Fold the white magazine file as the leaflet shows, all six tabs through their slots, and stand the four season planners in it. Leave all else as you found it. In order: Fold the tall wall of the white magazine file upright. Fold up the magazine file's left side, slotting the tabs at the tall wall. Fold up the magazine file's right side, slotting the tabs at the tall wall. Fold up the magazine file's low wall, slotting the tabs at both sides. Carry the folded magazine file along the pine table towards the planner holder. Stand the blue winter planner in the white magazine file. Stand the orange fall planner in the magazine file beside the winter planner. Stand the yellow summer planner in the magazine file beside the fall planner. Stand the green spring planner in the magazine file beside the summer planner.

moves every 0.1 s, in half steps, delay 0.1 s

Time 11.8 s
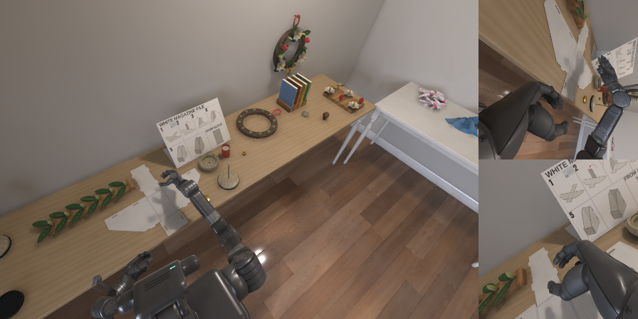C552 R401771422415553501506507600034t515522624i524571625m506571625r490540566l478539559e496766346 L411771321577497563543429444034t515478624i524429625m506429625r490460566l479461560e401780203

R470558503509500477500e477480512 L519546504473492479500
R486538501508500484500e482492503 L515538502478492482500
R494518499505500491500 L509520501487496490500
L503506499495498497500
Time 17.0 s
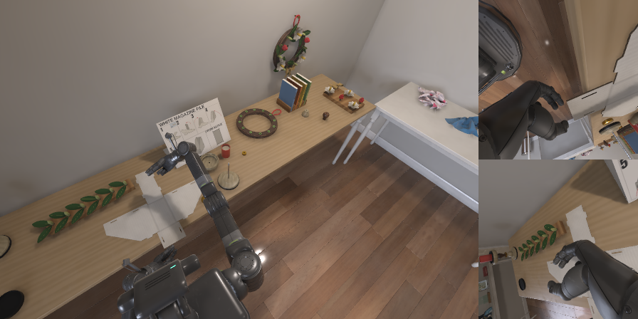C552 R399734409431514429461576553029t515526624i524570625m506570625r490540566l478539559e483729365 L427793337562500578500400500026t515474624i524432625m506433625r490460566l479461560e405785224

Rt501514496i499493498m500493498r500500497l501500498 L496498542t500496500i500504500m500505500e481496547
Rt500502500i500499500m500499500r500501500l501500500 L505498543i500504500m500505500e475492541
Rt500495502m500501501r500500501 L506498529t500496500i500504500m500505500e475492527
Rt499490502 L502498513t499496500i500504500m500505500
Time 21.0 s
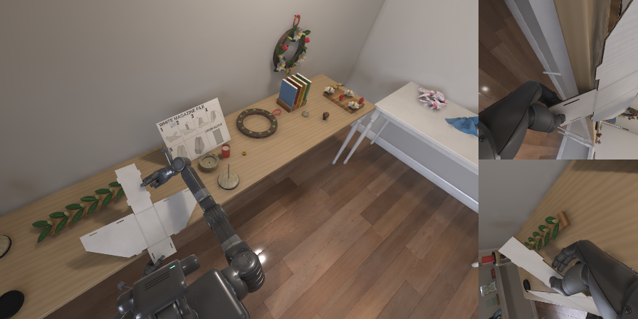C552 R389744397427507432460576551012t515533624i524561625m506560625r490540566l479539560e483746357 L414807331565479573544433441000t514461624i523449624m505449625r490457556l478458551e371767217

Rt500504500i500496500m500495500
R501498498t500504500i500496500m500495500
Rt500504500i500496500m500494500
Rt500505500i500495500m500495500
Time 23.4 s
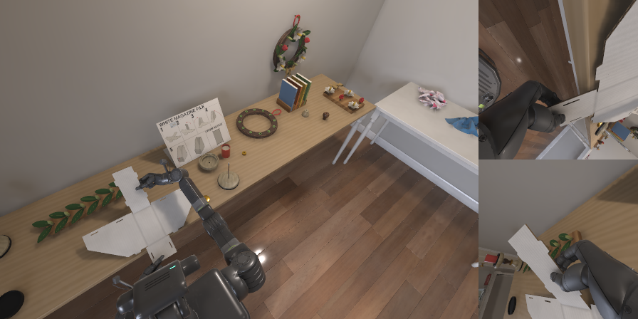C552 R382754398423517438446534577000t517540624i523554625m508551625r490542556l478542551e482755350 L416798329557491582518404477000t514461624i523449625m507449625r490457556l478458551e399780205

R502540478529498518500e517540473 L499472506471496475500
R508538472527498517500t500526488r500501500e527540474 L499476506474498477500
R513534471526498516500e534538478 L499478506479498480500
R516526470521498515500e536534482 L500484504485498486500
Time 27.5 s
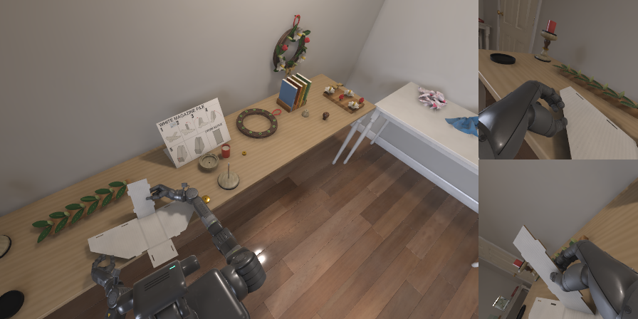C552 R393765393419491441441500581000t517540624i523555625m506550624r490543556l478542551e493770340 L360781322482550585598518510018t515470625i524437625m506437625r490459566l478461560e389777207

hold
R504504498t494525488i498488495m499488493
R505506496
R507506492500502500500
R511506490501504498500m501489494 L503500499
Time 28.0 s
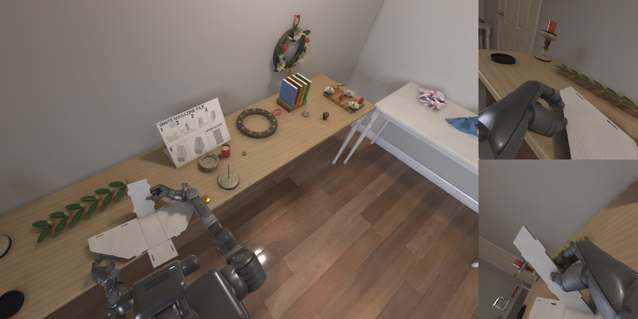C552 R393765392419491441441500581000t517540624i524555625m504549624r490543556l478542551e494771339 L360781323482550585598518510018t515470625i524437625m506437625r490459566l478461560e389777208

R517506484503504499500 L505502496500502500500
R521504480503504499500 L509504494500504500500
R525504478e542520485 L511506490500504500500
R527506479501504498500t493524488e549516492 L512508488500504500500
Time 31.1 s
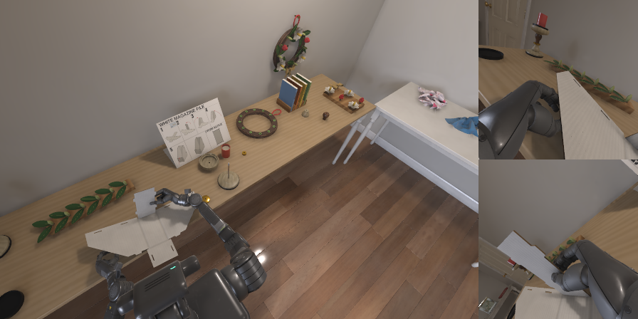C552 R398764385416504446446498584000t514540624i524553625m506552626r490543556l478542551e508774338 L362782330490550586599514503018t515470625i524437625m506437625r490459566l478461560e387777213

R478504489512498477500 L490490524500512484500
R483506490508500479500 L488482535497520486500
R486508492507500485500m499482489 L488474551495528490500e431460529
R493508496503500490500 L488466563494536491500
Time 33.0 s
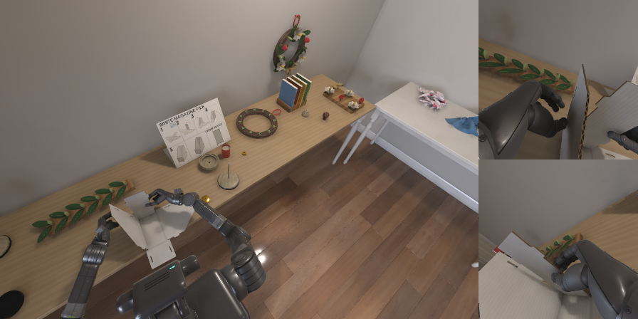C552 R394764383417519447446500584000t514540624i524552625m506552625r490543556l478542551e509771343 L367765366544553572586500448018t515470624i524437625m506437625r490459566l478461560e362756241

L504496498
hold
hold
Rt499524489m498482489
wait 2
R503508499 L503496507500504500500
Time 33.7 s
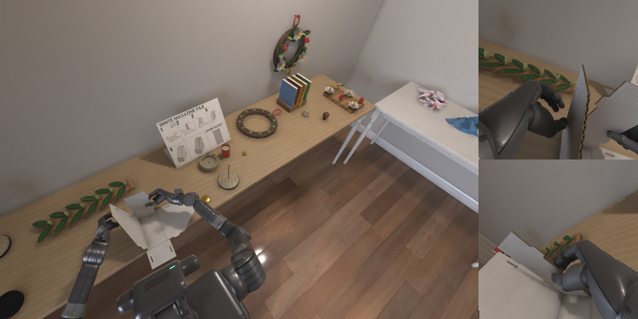C552 R394764383417519447446500584000t515540624i524552625m507552625r490543556l478542551e509771343 L367764365544553572586500448018t515470624i524437625m506437625r490459566l478461560e362756241

R503510499 L503492514500508500500e488484512
L508490514e490486513
L512492512
L515492509
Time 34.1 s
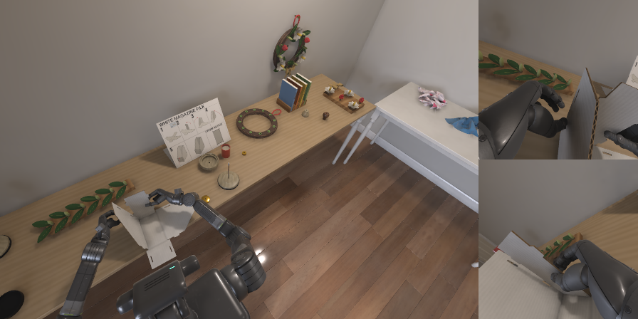C552 R394764383417519447446500584000t515540624i524552625m507552625r490543556l478542551e509771343 L368763367546553571584500445018t515470624i524437625m506437625r490459566l478461560e360754242

L515492509
L515494507
R500510500 L515494507
L513496506
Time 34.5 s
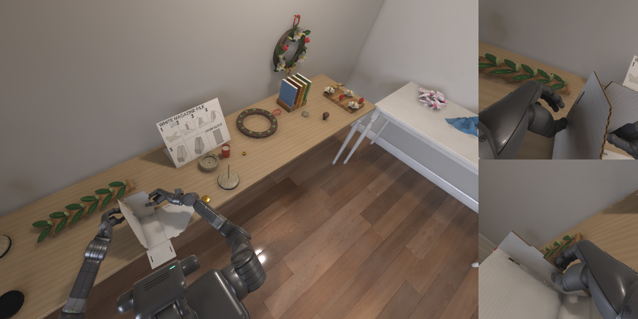C552 R394764383417519447446500584000t515540624i524552625m507552625r490543556l478542551e509771343 L371762369546553571584500445018t515470624i524437625m506437625r490459566l478461560e361755245

Ri498492497m497482488 L509496505t501501501
L505496503
R504508498
R503510495 L506498501
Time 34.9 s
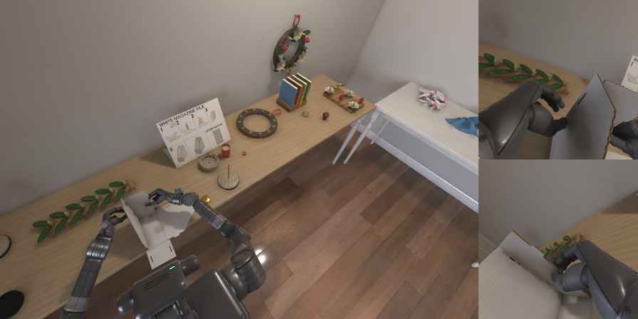C552 R394764384417519447446500584000t515540624i524553625m507552625r490543556l478542551e509771343 L372762370546553571584500445017t515469625i524437625m506437625r490459566l478461560e362755246

R503510495 Lt501502500
R504510493 L506500501
L505500503
L505498503
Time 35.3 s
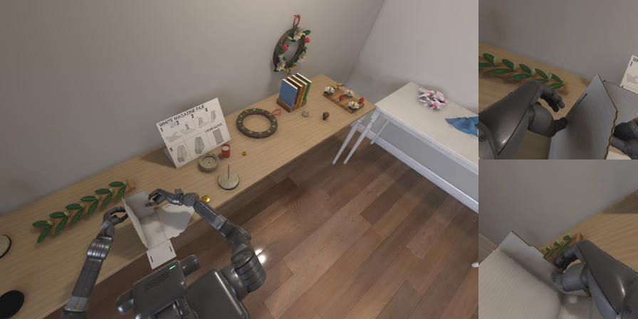C552 R394764383417519447446500584000t515540624i524553625m507552625r490543556l478542551e509771343 L372762370546553571584500445018t515469624i524437625m506437625r490459566l478461560e362755246

R501510498
L510498503
R500510500 L511498504t502502501
L510498506
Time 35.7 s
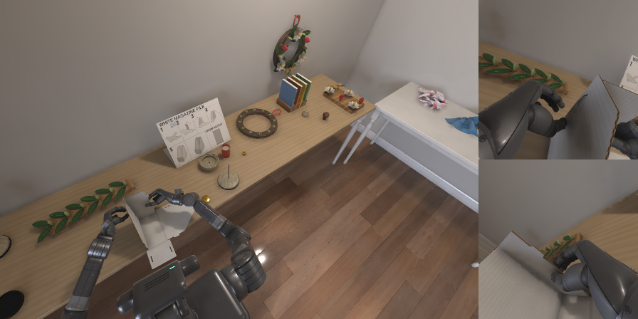C552 R394764383417519447446500584000t515540624i524553625m507552625r490543556l478542551e509771343 L373762370546553571584500445017t514469624i524437625m506437625r490459566l478461560e362756247

R501510498 L509500505t502503501
L509500505t502504501
R500510496
Lt503505501
hold
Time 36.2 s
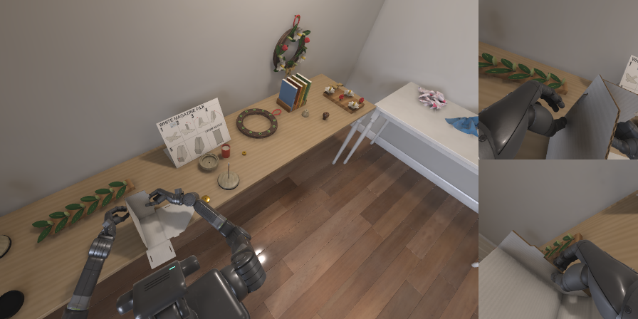C552 R395764384417519447446500584000t515540624i524553625m507552625r490543556l478542551e509771343 L374761371546553571584500445016t515468624i524437625m506437625r490459566l478461560e363756247

Lt503506501
L498492499t503508501i500498500m500498500
L483478490t503509501
L473454483498504503500t503508501
L471432482490510513500t501503500
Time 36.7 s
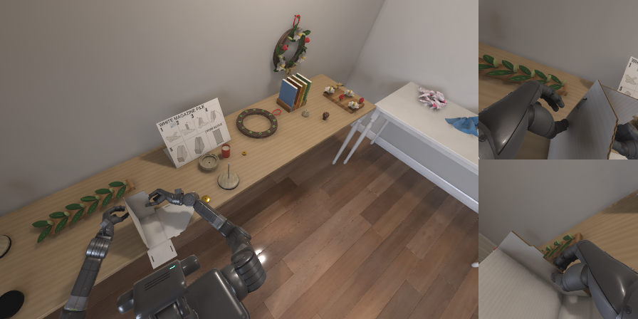C552 R394764383417519447446500584000t515540624i524552625m507552625r490543556l478542551e509771343 L372759370547553570584500445024t517475625i524436625m506435625r490459566l478461560e362755247

L479420488482516517500t498497500e452418513
L492418498478520522500
L501424503477520523500t498496500
L507426504478520524500
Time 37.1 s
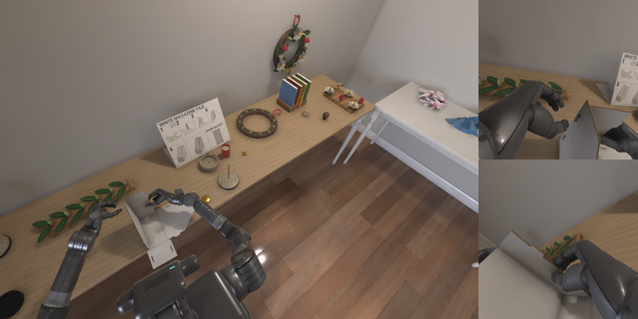C552 R394764383417519447446500584000t515540624i524552625m507552625r490543556l478542551e509771343 L368744367546567558577503436024t516473625i524435625m506435625r490459566l478461560e353741249

L510428506477520523500
L514430508477522523500
L523438516477522523500
Ri498493497m498481488 L534454525478520524500
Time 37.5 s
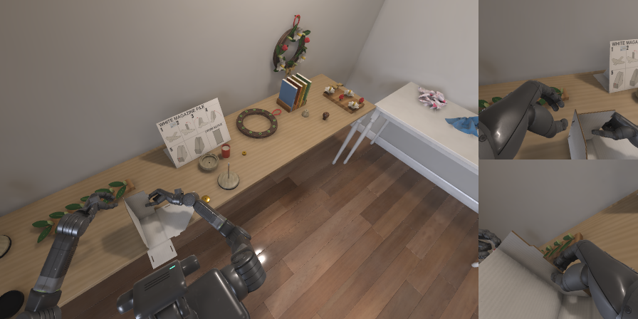C552 R394764383417519447446500584000t515540624i524552625m507552625r490543556l478542551e509771343 L370730368541582539566503425022t515472625i524435625m506435625r490459566l478461560e351726258

L551472535478520524500
L569492544478520524500
L571512545481516519500
L556532534488510512500e532488547
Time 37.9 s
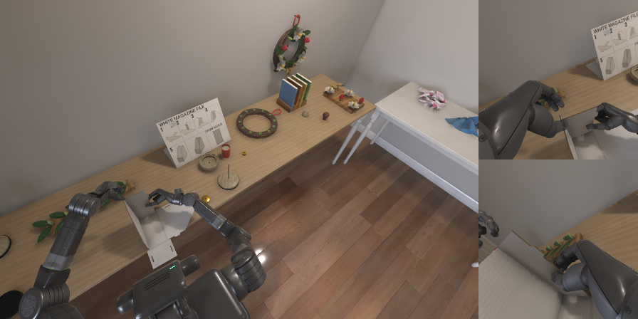C552 R394764383417519447446500584000t515540624i523553625m506552625r490543556l478542551e509771343 L383727376529594519553500415022t515472625i524435625m506435625r490459566l478461560e359714277

L536540522494504506500
L521536512
L515530507
L511528504
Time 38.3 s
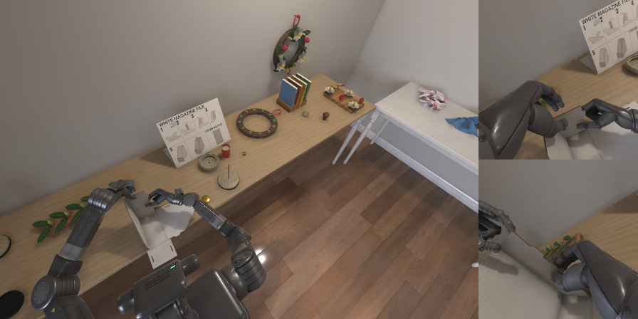C552 R394764383417519447446500584000t515540624i523553625m506552625r490543556l478542551e509771343 L388734379527595516551499414022t515472625i524435625m506435625r490459566l478461560e362715280

L510520503
hold
L501500498
hold
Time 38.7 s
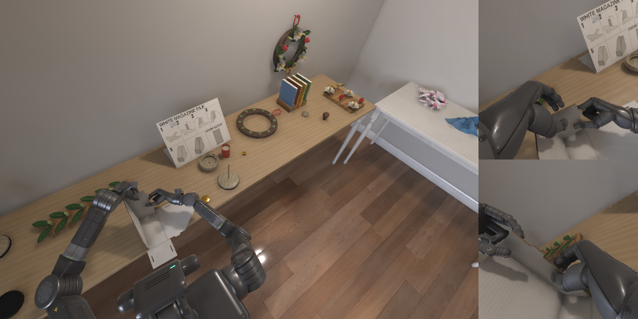C552 R394764383417519447446500584000t515540624i523553625m506552625r490543556l478542551e509771343 L389738380527595516551500414022t515472625i524435625m506435625r490459566l478461560e363717280

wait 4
L498500499
hold
hold
hold
R503506499t499512495i499496498m499490494 L499498497501498498500t500494500i500504501m500505500
R504502500t500501500i500499500m500499500
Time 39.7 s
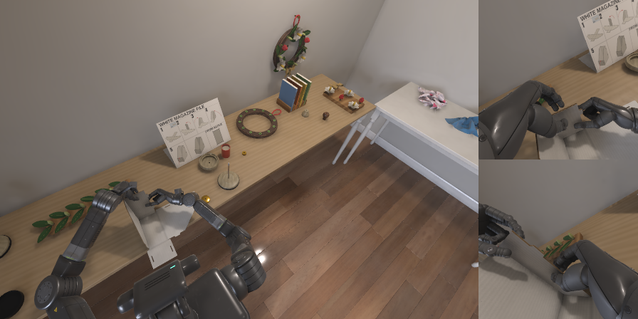C552 R394764383417519447446500584000t515540624i523553625m506552625r490543556l478542551e509771343 L389738380528595516551500414021t515471625i524436625m506435625r490459566l478461560e363718280

R506498501t500499500i500501500m500501500 L499498497t500494500i500505500m500505500
R508494502t500499500i500502500m501502500 Lt500494500i500507500m500506500
R518490509501500498500t499499500i500503500m500502500 Lt500494500i500507500m500505500
R528488515t500498500i500503500m500502500 Lt500494500i500506500m500506500
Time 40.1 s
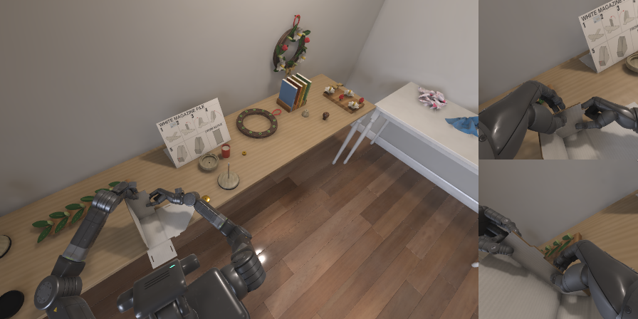C552 R396764384418520447446501584002t515537625i524555625m506555626r490543556l478542551e511771343 L389738380528595516552499414006t515464625i524443626m506443626r490459566l478461560e362718280

R540486522t500493499i500508500m500509499r500499502l500499503 Lt500493499i500507499m500506499
R549486520501500498500r500498506 Lt500496499i500504499m500503499
R557482506510500492500t500495500m500507500r500499505l501498506 Lt501488495i499506497m499505497r500500499l501500499
R560480490518500483500r500499503l500499504 Lt502477490i497510495m499509494r500500497l501500497
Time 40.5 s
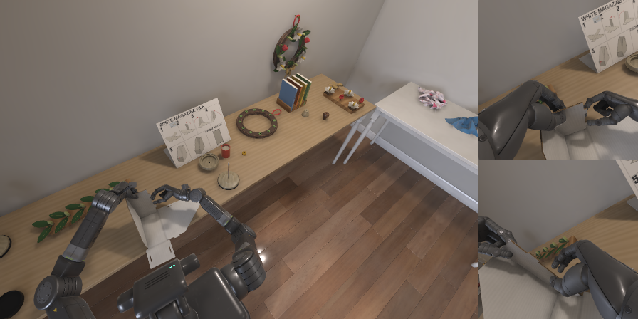C552 R406762388418524448446500584016t515531624i524562625m506563625r490541561l478540554e518769345 L389738380528595516552499414000t515461625i524447626m506446625r490459566l478461560e362718280

R562478479523502474500r500500502l500500503 L500500496t504470486i496513494m499512493
R561482476525504471500r500500502l500500502 L500500496r500500497
R562484474526508469500r500500503 L499502497t504472487r500500497l501499497
R562490474525512466500 Lt504473487i497514494
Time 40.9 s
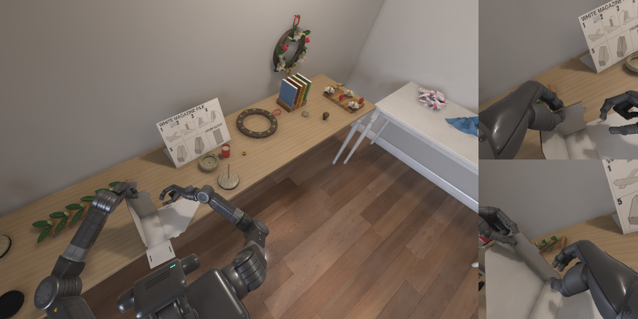C552 R419759384424547456449496586018t515530624i524563625m506564625r490541563l478540558e533764348 L389738380528595517552500414000t515459624i523447625m507446625r490460562l479461556e362718280

R563494473525518466500r500500502l501500501 L499504497r500500497
R560498473525524471500 Lr500499497l500500498
R560502473523528477500r500499501
R562504474521532480500r500499501l500499501 Lr500499497l500500498
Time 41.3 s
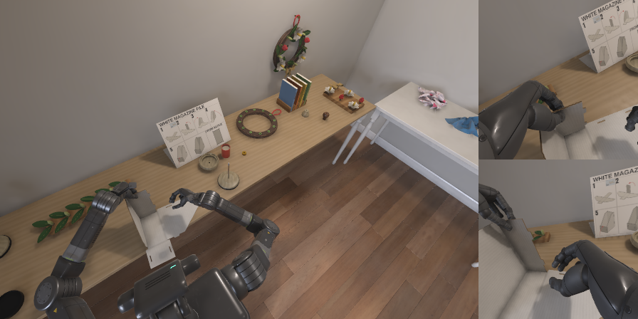C552 R432760380430569478462490592018t515530624i524563625m506564625r490541565l479540559e544761346 L388738380528595517552500414000t515459624i522447625m507446625r490459559l479460553e362718279

R563506473517536487500 L498504496501500498500
R563508473516538493500 L491502492503500495500
R560514473514538499500 L482500487505500491500r500499499l500499499
R557520476512540503500 L475498483507498488500
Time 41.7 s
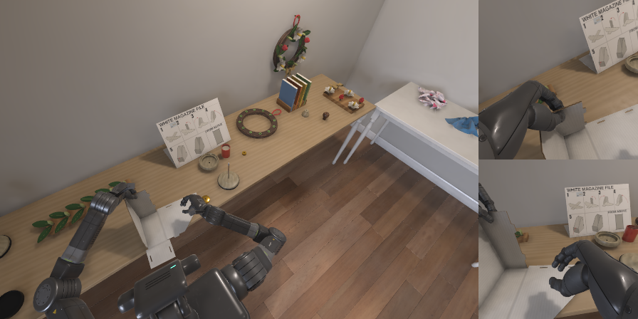C552 R445762376432573504486481597018t515530624i524563625m506564625r490540566l478539559e551766335 L387738379531593519552500414000t515459624i522447625m507446625r490458557l479460552e361720277

R549536481505540508500 L470498477509498485500
R537550485500540512500e501546398 L464498474510500483500
R520558491499540518500e482550391 L462498475510500483500
R505558496498540522500e461550387 L462500475510500483500
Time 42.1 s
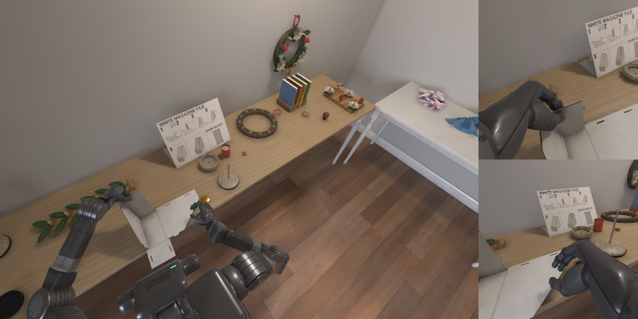C552 R453770374431567525515479597018t515530624i524563625m506564625r490540566l478539559e551776315 L381738375540588525552500415000t515459624i522447625m507446625r490458557l478459551e357724270

R499552497500538523500e452544389 L465500477510500483500
R498542499504534524500e452534398 L470502480508500486500
R498532499508528521500e457524413 L479502485506500490500
R498524499507522519500e462514431 L487500490504500493500
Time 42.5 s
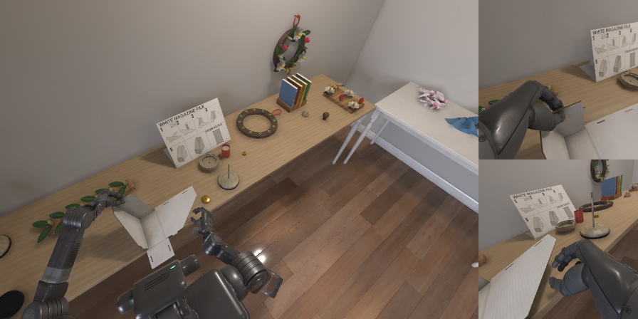C552 R452778374428556541538482591018t515530624i524563625m506564625r490540566l478539559e544782299 L376738372548582530552500415000t515459624i522447625m507446625r490458557l478459551e354727264

R498512499505514510500
hold
hold
hold
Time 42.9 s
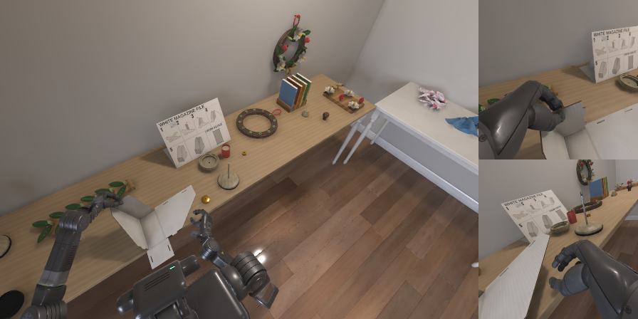C552 R452780375429551549547482587018t515530624i524563625m506564625r490540566l478539559e538784289 L374738371550581531552500415000t515459624i522447625m507446625r490458557l478459551e354728262

hold
R487504506500502500500
R473508514e477508523
R463510519500504500500e471508541
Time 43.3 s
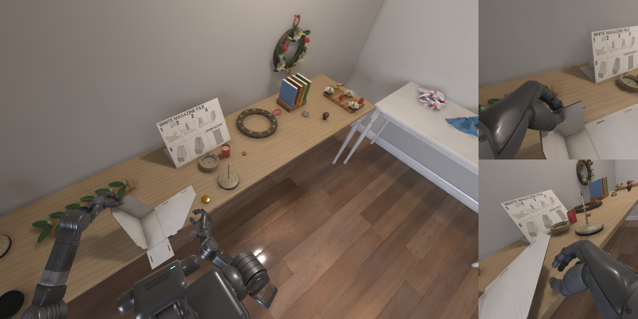C552 R449781376429550549547482586018t515530624i524563625m506564625r490540566l478539559e536785291 L374738371550581531552500415000t515459624i522447625m507446625r490458557l478459551e354728262

R463508522500506500500e467508539
R475504515e473506518 L503498502499500502500
R490498505 L511498504497500505500
R499492502499498502500 L523496512494500510500
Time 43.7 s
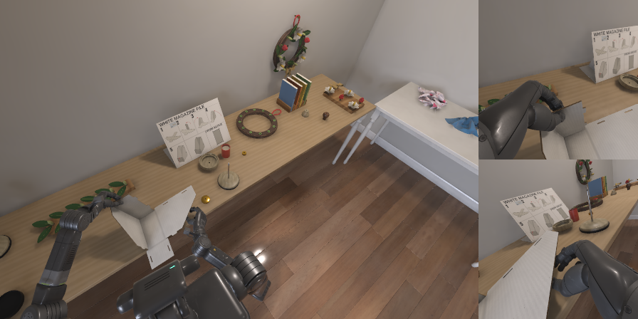C552 R444782379431551551550482585018t515530624i524563625m506564625r490540566l478539559e531786296 L375738372549582530552500415000t515459624i522447625m507446625r490458557l478459551e354727263

R501488503495498504500 L535496519491500515500
R499492509490496508500 L542498523488500521500
R499494513486494508500 L547500526487500522500
R497488521486490508500e503498530 L544508524488500521500
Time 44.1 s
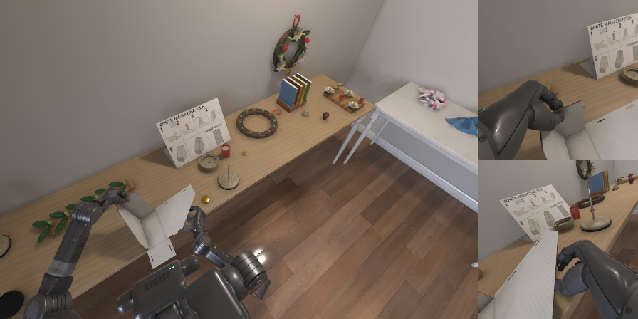C552 R444781381427550546548489587018t514530624i524563625m506564625r490540566l478539559e531786299 L382738376538589524552500415000t515459624i522447625m507446625r490458557l478459551e358723272

R494474529488484504500e506494548 L537514520490500517500t503474488r499499499l500499499
R486454538489476503500e513484583 L526514511493500512500
R476434544491468499500e515472614 L516512505496500507500
R462418543492466498500e504462629 L504510500496500502500
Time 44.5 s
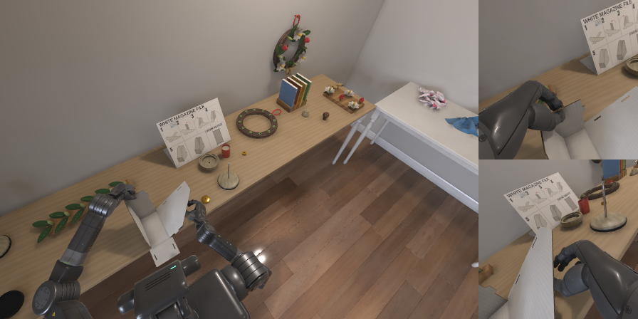C552 R441773388420552530534497594018t514530624i524563625m506564625r490540566l478539559e533782314 L388739379529594520552501415000t515459624i522446626m507447624r489457556l478458551e361720278

R452410537492464498500e488454628 L501510498
R440408529496466500500t502500500e472452616
R431412521498466499500 L499510497
R425420516500468500500
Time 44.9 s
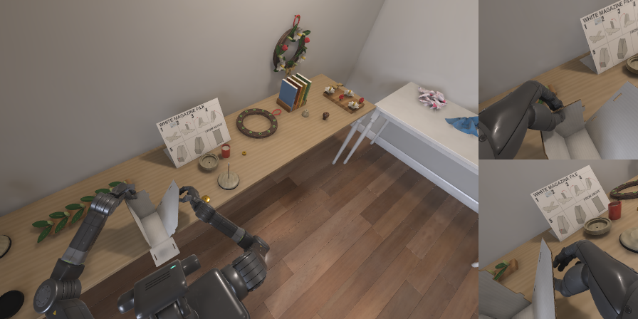C552 R429756394416553509510500599017t515531624i524563625m506564625r490540566l478539559e528773338 L388739379529594519552501415000t515459624i522446626m507447624r489457556l478458551e361720278

R427430509500472500500
R429446497500480500500t501499500
R435458484500486500500
R447472480
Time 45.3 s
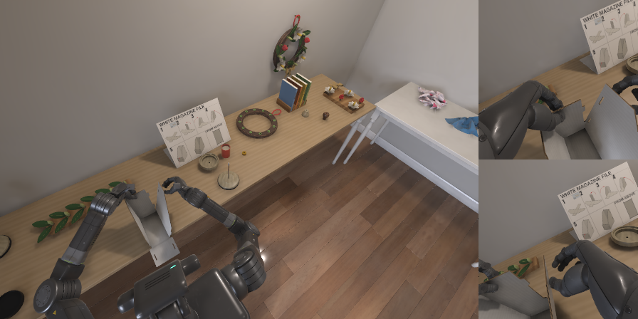C552 R416745394416554496496500600018t515530624i524563625m506564625r490540566l478539559e519767347 L388739379529594519552501415000t515459624i522446626m507447624r489457556l478458551e361720278

R460482478
R469488479
R472490481
R474492484
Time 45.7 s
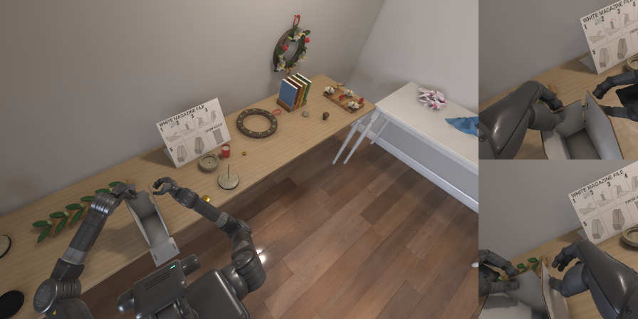C552 R407742390416553495494500600018t515530624i524563625m506564625r490540566l478539559e509766349 L388739379529594519552501415000t515459624i522446626m507447624r489457556l478458551e361720278

R476494486
R482496487 Lt501474488
R486498489
R487500490
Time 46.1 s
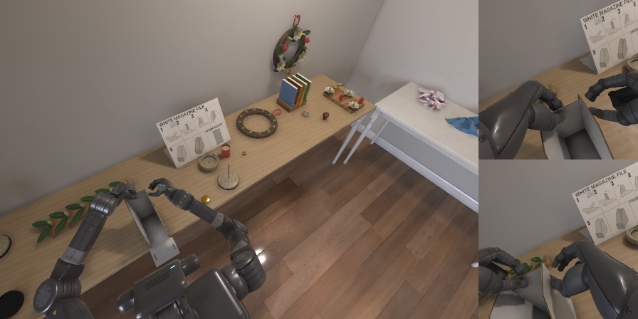C552 R404741388416553495494500600016t514532624i524563625m506564625r490540566l478539559e505766348 L388739379529594519553501415000t515459624i522446626m507447624r489457556l478458551e361720278

R488500493
Rt503495502
Rt504494502
Rt504493503
Rt505492502
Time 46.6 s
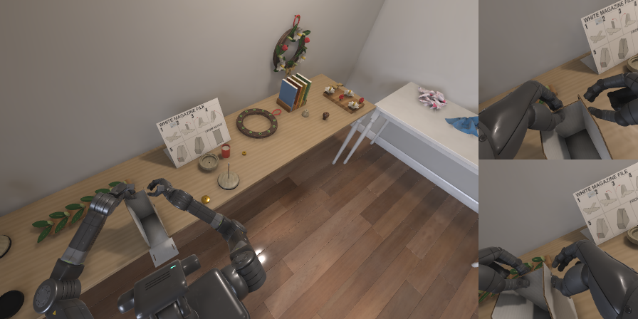C552 R403741387416553495494500600014t513534623i524563625m506564625r490540566l478539559e504766348 L387739379529594519553501415000t514458624i522446626m507447624r489457556l478458551e361720278

hold
R499502495t503501501i500497501m501495500e508498502
R508502498t502502501
R538502499512496500500i500496500m500495500
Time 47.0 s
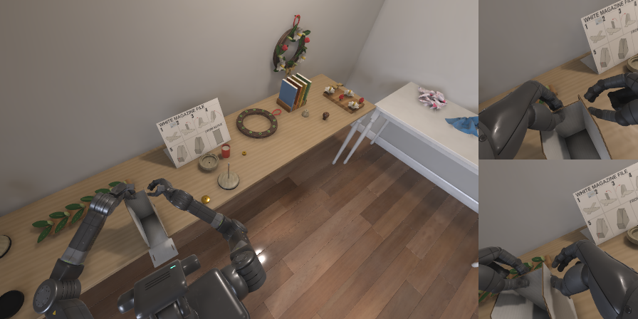C552 R404741387416553495494500600011t514535624i524561626m507560626r490540566l478539559e506765349 L387739379529594519552501415000t514459624i522446626m507447624r489457556l478458551e361720278

R576504497537488497500t501504501i500494500m500494500 L502512497
R600508478558478493500t500505500i500494500m500494500
R596518450567468489500t500506500i500494500m500494500
R575530433571462487500i500495499m500497499e654476477
